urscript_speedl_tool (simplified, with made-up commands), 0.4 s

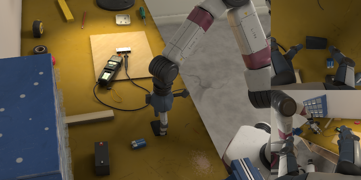R 328 621 1316, -61 23 -75, -74 18 65, 126, tips 0 -75 145, 23 74 147, 0 74 147, -23 74 147. L 96 950 918, 0 100 0, 17 0 -98, 74, tips 0 47 145, 23 -102 129, 0 -45 147, -23 -102 129. Camera 982, 1 66 75, 100 -1 0

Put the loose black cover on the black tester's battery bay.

right: speedl(in_tool([0.000, 0.000, 0.000, 0.00, 0.00, 0.00]), a=5)
right: rq_move(0)
right: set_thumb([0.000, 0.000, 0.000])
right: set_index([0.000, 0.000, 0.000])
right: set_middle([0.000, 0.000, 0.000])
right: set_ring([0.000, 0.000, 0.000])
left: speedl(in_tool([0.000, 0.002, 0.014, 0.00, 0.00, 0.00]), a=5)
left: rq_move(104)
left: set_thumb([0.000, 0.000, 0.000])
left: set_index([0.000, 0.000, 0.000])
left: set_middle([0.000, 0.000, 0.000])
left: set_ring([0.000, 0.000, 0.000])
